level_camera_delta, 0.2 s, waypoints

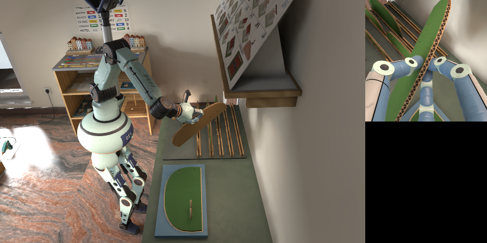R 36 753 1128, 64 53 55, 45 31 -84, 1, tips 0 -13 146, 5 4 146, -5 4 145. Base. Camera 1909, -3 57 82, 100 6 0

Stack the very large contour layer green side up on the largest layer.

R484514470513513498529t500526484i470482472m530482472
